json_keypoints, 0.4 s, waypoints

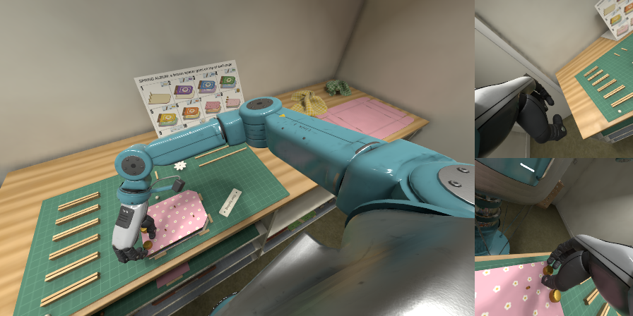R 387 56 58, 0 1 -100, -56 83 1, 24, tips 15 28 125, 24 66 125, 7 66 125. L 362 417 355, 0 0 -100, -100 0 0, 13, tips 17 -27 107, 17 -67 108, 6 -44 74. Base. Head -37 47. Camera 141 -48 518, 54 -41 -73, -60 -80 0
{"right": {"points": [386.4, 55.3, 178.4, 398.7, 38.1, 58.3, 374.4, 74.2, 58.5], "thumb": [15.5, 27.5, 124.6], "index": [24.3, 65.9, 124.9], "middle": [6.6, 66.2, 124.9]}, "left": {"points": [362.2, 417.2, 475.1, 345.4, 416.9, 355.1, 378.7, 417.0, 355.0], "thumb": [17.1, -26.9, 106.9], "index": [17.3, -66.8, 108.0], "middle": [6.3, -43.5, 74.0]}, "base": [0.0, 0.0, 0.000], "head": [-0.644, 0.821]}

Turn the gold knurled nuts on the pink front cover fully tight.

{"right": {"points": [384.8, 55.3, 176.3, 394.5, 42.1, 56.2, 376.0, 69.7, 56.3], "thumb": [15.5, 33.5, 124.7], "index": [23.7, 61.7, 125.6], "middle": [6.6, 61.3, 125.6]}, "left": {"points": [362.1, 417.1, 475.2, 345.4, 416.8, 355.2, 378.5, 416.9, 355.2], "thumb": [17.0, -27.0, 106.9], "index": [18.2, -66.5, 108.0], "middle": [6.3, -43.6, 74.2]}}
